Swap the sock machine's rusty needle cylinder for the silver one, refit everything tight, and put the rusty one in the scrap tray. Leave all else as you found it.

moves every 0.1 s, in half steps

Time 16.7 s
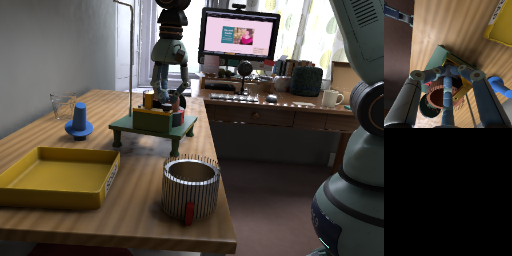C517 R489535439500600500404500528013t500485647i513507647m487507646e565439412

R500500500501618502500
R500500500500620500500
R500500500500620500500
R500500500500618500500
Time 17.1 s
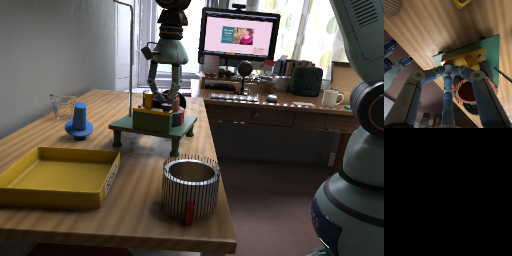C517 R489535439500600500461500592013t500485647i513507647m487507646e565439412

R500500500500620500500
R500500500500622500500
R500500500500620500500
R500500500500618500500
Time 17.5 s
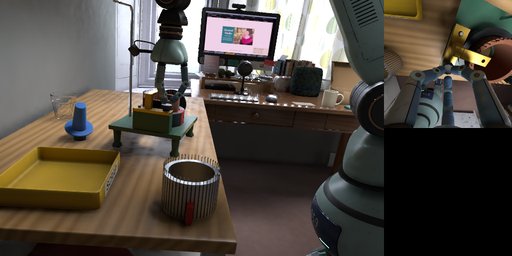C517 R489535439500600500548500588013t500485647i513507647m487507646e565439412

R500500500502618499500
R500500500502620499500
R500504500501618502500
R500508500501612502500
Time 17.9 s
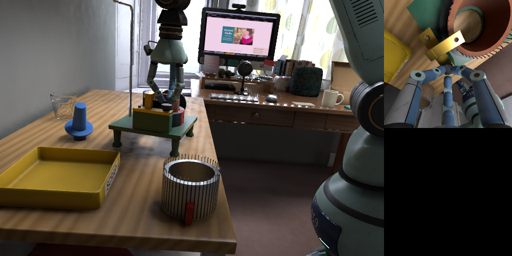C517 R489535439500600500596500529013t500485647i513507647m487507646e565439412

R500510500500568500500
R500512500500510500500
R500510500500450500500
R499510498500404500500
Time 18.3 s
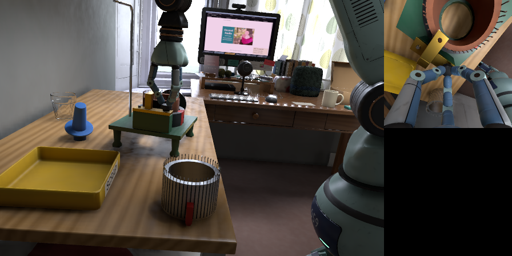C517 R489536439500600500600500504013t500485647i512508646m487506646e565440412

R500508500499382498500t500500499m500501501
R500508500499378498500
R500508500499378498500
R500508500500378500500t500501500m499502502
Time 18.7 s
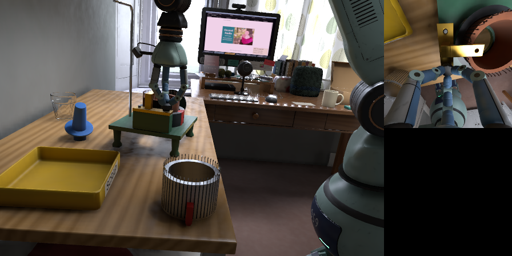C517 R489536439500600500561500579013t500485646i513508647m488506645e565440412

R500508500500376500500
R500508500499376498500
R500508500499376498500i499499499m498503502
R502508499498378499500
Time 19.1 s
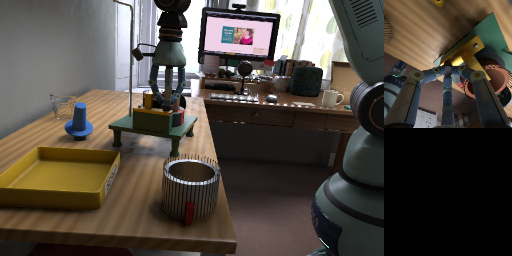C517 R489536439500600501477499597013t500485647i513509647m489506646e565440412

R502508499499378498500i499498499m498504503
R500508500499378498500i499496499m497504503
R499508498499376498500i498495499
R500508500499376498500i497495498m496505503
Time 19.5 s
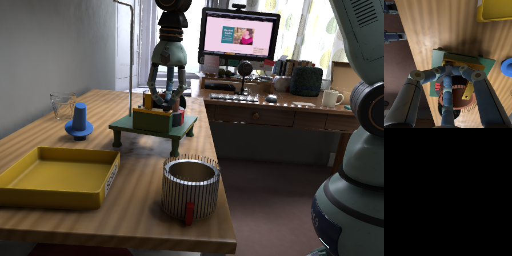C517 R489536439499600500410499543013t500485647i514510647m489506646e565440412

R502510499499378498500i497494498
R502510499499378498500
R502510499499378498500
R502510499499376498500i496493497m495505503
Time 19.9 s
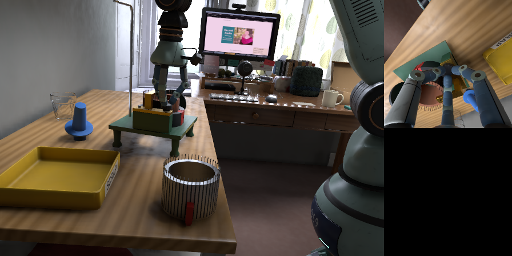C517 R489536439499600500410499456013t500486647i514509647m489506646e565439412

R502510499501378496500
R502510501501376498500m495506503
R502510501499376498500i495494497
R502510501499378498500i494494497
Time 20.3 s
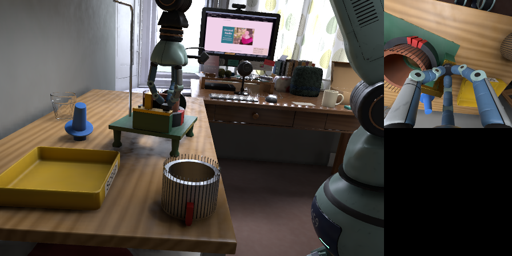C517 R489536439499600500478500402014t500486647i514508647m488507646e565439412

R501510502501378498500
R501510502501378498500
R500510500501376498500i494494496
R500510500501382498500
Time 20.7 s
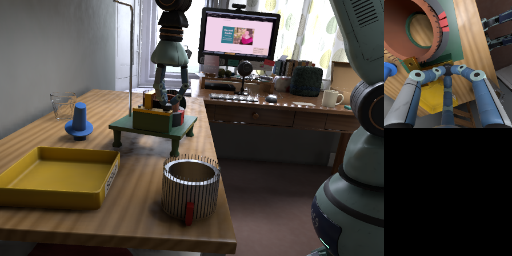C517 R489536439499600500553500415014t500486647i514507647m487507646e565440412

R501510502501422498500i493495496m496506503
R501510502500468500500
R500510500500492500500
Ri493496496
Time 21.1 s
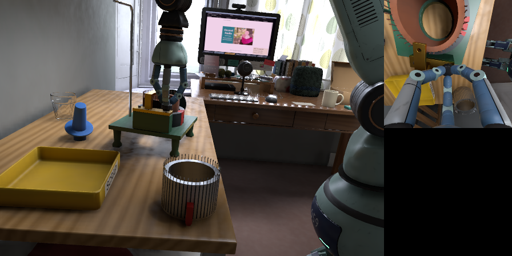C517 R489536439499600500585500447013t500486647i514506647m487507646e565440412

R500508500m496507503
R500502500502506499500i492496496
R500494500502518499500
R499494498500554500500
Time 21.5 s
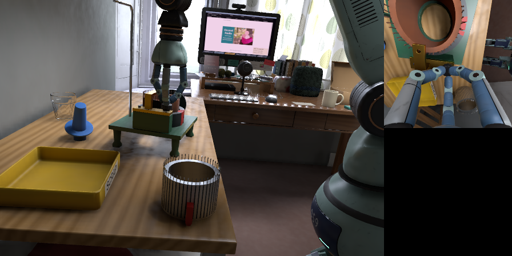C517 R489535439500600500581500442012t500486647i509504644m485511648e565439412

R500496500500594500500i502502501m499501501
R500498500500614500500i505504503m503496499
R500500500500620500500m503495498
R500500500500618500500i503503502m503496498
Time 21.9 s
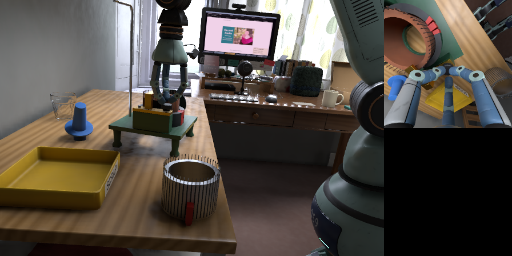C517 R489535439500600500517500401013t500486647i511506646m486510648e566439412

R500500500500620500500
R500500500500620500500m501499499
R500500500500620500500i501500500
R498500501500620500500
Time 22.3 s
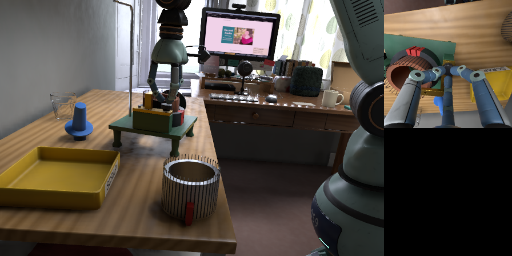C517 R489535439500600500434500425013t500486647i512507647m487508647e566439412

R498500501500620500500
R500500500500618500500
R500500500500620500500
R500500500501620502500
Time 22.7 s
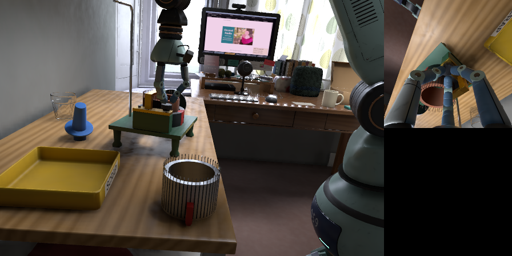C517 R489535439500600500400500504013t500486647i513507646m488508646e565439412

R500500500501620502500
R502500499500620500500
R500500500500620500500
R500500500500620500500
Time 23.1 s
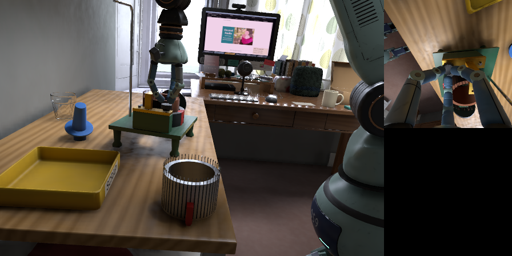C517 R489535439500600500441500581013t500486647i513507646m488508646e565439412

R500500500500622500500
R500500500500622500500
R500502500501620502500
R500502500501618502500
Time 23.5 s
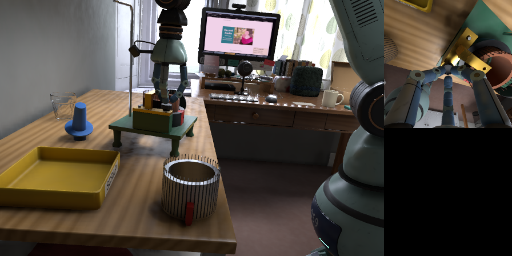C517 R489535439500600500526500597013t500486647i513507646m488508646e565439412

R500500500500620500500
R500498500500620500500
R500500500500618500500
R500504500500620500500
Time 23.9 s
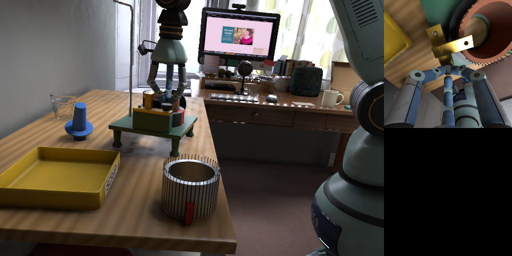C517 R489535439500600500592500540013t500486647i513507646m488508646e565439412

R500508500502614499500
R500510500502570499500
R500512500500510500500
R500512500500448500500
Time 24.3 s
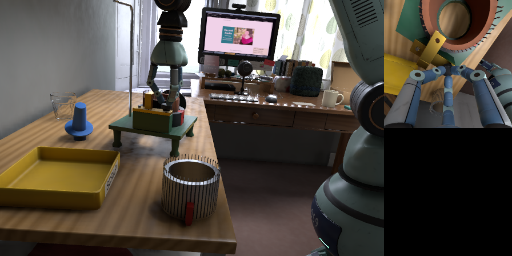C517 R489536439500600500600500492013t500485647i513507646m488507646e565440412

R500510500500404500500
R500510500500384500500
R500510500499378498500m499501502
R500510500499376498500i501500502
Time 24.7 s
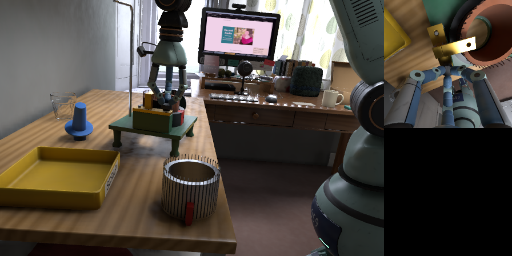C517 R489536439500600501577500564012t500485647i512507646m488506646e565440412

R500510500499378498500
R500510500498378499500m499502502
R499512498498376499500
R502512499499376498500i502501501m498503501
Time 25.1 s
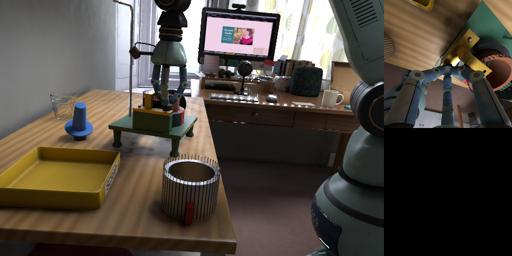C517 R489536439500600500499500600012t500485647i512507646m488506646e565440412

R502512499499376498500
R502512499499378498500m498504501
R502512499499378498500m498504502
R502510499499378498500m497504502
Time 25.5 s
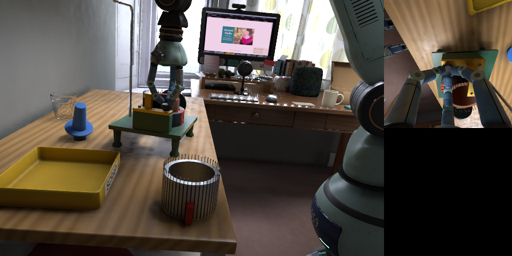C517 R489536439499600501428499570012t500485647i512507646m489507646e565439412

R502510499499378496500i501501502
R502512501499378496500m497503502
R501512502499378498500i502500502
R501512502499378498500i502499502m497503502
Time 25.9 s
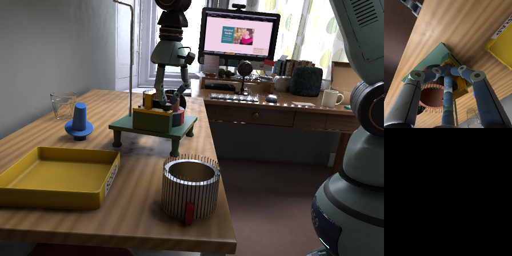C517 R489536439499600500401499489013t500486647i512508646m488507646e565440412

R501512502501376498500
R501512502502376499500m496503502
R501512502502376499500i503499502
R501512502501376498500
